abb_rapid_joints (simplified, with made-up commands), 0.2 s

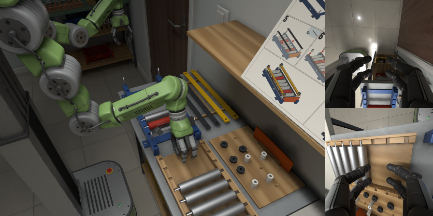R joints 13 15 -20 115 110 130 23, 437 -378 86, 0 -38 -92, 1 92 -38, 35, tips 18 -26 146, 18 26 146, -18 26 147, -18 -26 147. L joints 32 -5 52 69 66 -155 -146, 442 421 170, 0 0 -100, 100 0 0, 33, tips 18 25 147, 18 -25 147, -18 -25 147, -18 25 147. Torso joints 814. Base. Camera 190 -835 799, 25 69 -68, 92 -39 -5
T_ROB_R: MoveAbsJ [13.5,15.2,-19.8,114.8,110.5,130.3,23.4], v10, fine, tool0;
T_ROB_R: g_MoveTo 35.3;
T_ROB_R: Set_thumb [18.5,-25.6,146.3];
T_ROB_R: Set_index [18.4,25.7,146.4];
T_ROB_R: Set_middle [-18.4,25.9,146.7];
T_ROB_R: Set_ring [-18.4,-25.8,146.6];
T_ROB_L: MoveAbsJ [31.7,-5.1,52.0,68.5,65.8,-154.6,-145.9], v10, fine, tool0;
T_ROB_L: g_MoveTo 33.0;
T_ROB_L: Set_thumb [18.4,24.5,146.5];
T_ROB_L: Set_index [18.4,-24.5,146.9];
T_ROB_L: Set_middle [-18.4,-24.5,146.9];
T_ROB_L: Set_ring [-18.4,24.5,146.9];
Set_torso [814.2];
Set_base [0.0,0.0,0.0];

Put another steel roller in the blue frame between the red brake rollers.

T_ROB_R: MoveAbsJ [20.0,16.6,-19.4,110.1,116.7,121.7,23.9], v300, fine, tool0;
T_ROB_R: Set_thumb [18.5,-25.2,146.3];
T_ROB_R: Set_index [18.4,25.5,146.4];
T_ROB_R: Set_middle [-18.4,25.7,146.6];
T_ROB_R: Set_ring [-18.4,-25.3,146.6];
T_ROB_L: MoveAbsJ [31.7,-5.1,51.9,68.6,65.8,-154.6,-145.9], v10, fine, tool0;
T_ROB_L: g_MoveTo 33.1;
T_ROB_L: Set_index [18.4,-24.2,146.9];
T_ROB_L: Set_middle [-18.4,-24.2,146.9];
T_ROB_L: Set_ring [-18.4,24.2,146.9];
